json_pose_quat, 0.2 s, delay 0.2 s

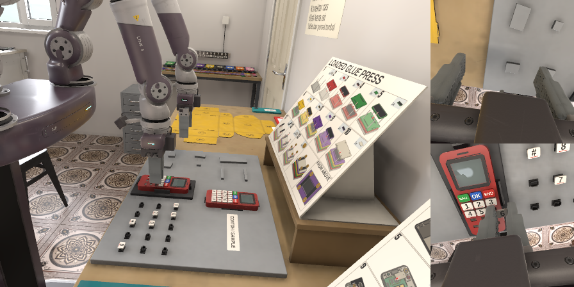R 363 -49 908, 0 -1 -100, -1 -100 1, 15. L 403 218 943, 1 0 -100, 0 -100 0, 94. Base. Camera 502 -679 1274, 0 92 -39, 100 3 7
{"right": {"position": [0.363, -0.049, 0.908], "rotation": [0.005, 1.000, -0.004, 0.002], "gripper": 0.015}, "left": {"position": [0.403, 0.218, 0.943], "rotation": [0.001, 1.000, -0.001, 0.005], "gripper": 0.094}, "base": [0.000, 0.000, 0.000]}

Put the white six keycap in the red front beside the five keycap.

{"right": {"position": [0.358, -0.034, 0.897], "rotation": [0.000, 1.000, -0.008, 0.002], "gripper": 0.012}}
